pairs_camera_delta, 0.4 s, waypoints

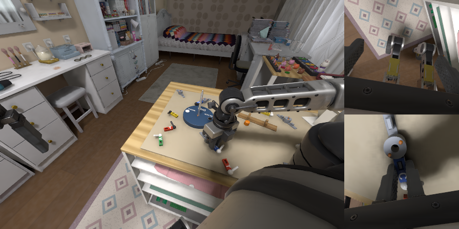R 164 118 495, -1 75 67, 89 -29 34, 14. L -308 85 226, 0 75 66, 82 -37 43, 110. Base. Head -34 41. Camera 441, 0 -75 -66

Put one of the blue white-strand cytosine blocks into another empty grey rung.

R: position x=+0 y=+0 z=+0 rotation rx=+0.0 ry=-0.3 rz=+0.4 grip=+13 | base forward=+0 left=+0 turn_left=+0.0 | head pan=+0.1 tilt=+0.0
